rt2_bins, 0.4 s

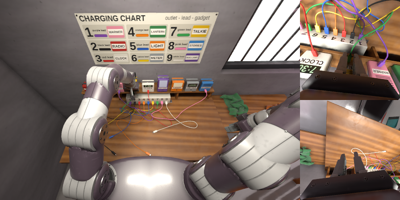R 296 -417 1027, 24 21 -95, -48 87 8, 26. L 605 116 957, 35 0 -94, -1 100 -1, 21. Base. Head 0 52. Camera 17 -2 1621, 61 0 -79, 0 -100 0

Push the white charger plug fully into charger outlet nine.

0 137 138 124 126 128 124 185 123 128 135 128 128 126 191 128 128 128 128 128
